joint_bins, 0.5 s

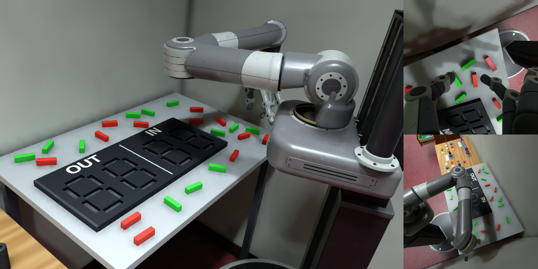R joints -1 95 -93 128 52 118 58, 240 -364 905, -1 2 -100, -72 70 2, 55, tips 0 -47 176, 30 121 161, 0 32 178, -30 121 161. Torso joints 794. Camera 154 883 1439, 20 -86 -48, -95 -28 11

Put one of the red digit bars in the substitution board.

126 127 141 138 141 111 80 34 128 136 127 128 126 129 128 120 126 128 126 129 132
